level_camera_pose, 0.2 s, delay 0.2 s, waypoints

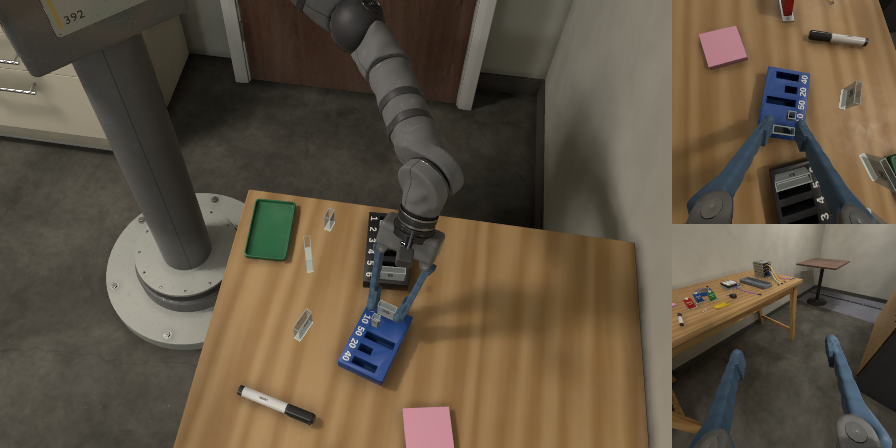R -786 904 413, 46 37 -81, -84 -13 -53, 124. L 77 1048 489, -23 86 -45, -89 0 45, 32. Camera 1103, -1 85 53, 100 1 0
R304726353546537419416487447124 L519762372477586455411500545032

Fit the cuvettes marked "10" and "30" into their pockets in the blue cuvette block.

L519764372476586456411499545026
